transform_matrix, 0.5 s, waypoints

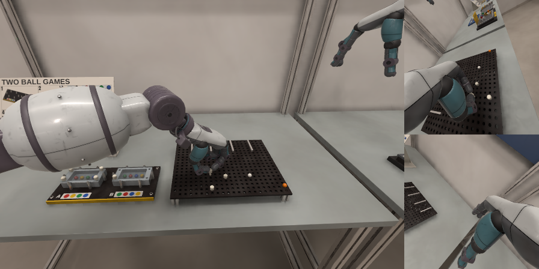R 603 -676 1138, 0 0 -100, 100 0 0, 119, tips 21 -14 152, 30 130 154, 6 130 155. L 648 -227 861, 0 -1 -100, -14 99 0, 0, tips 24 -44 133, 27 -70 135, 9 -54 82. Base. Head -23 31. Camera 262 -36 1246, 79 -34 -52, -39 -92 0
right matrix: 0.000 1.000 0.001 0.603 1.000 0.000 -0.003 -0.676 -0.003 0.001 -1.000 1.138; gripper: 0.119; thumb: 0.021 -0.014 0.152; index: 0.030 0.130 0.154; middle: 0.006 0.130 0.155
left matrix: -0.991 -0.136 -0.003 0.648 -0.136 0.991 -0.005 -0.227 0.003 -0.005 -1.000 0.861; gripper: 0.000; thumb: 0.024 -0.044 0.133; index: 0.027 -0.070 0.135; middle: 0.009 -0.054 0.082
base: 0.000 0.000 0.000
head: -0.405 0.543

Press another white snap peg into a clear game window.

right matrix: 0.000 1.000 -0.001 0.602 1.000 0.000 0.000 -0.676 0.000 -0.001 -1.000 1.138
left matrix: -0.991 -0.131 0.003 0.682 -0.131 0.991 -0.003 -0.147 -0.002 -0.003 -1.000 0.887; thumb: 0.025 -0.047 0.132; index: 0.028 -0.066 0.134; middle: 0.009 -0.055 0.082
base: 0.001 0.000 0.000
head: -0.401 0.556
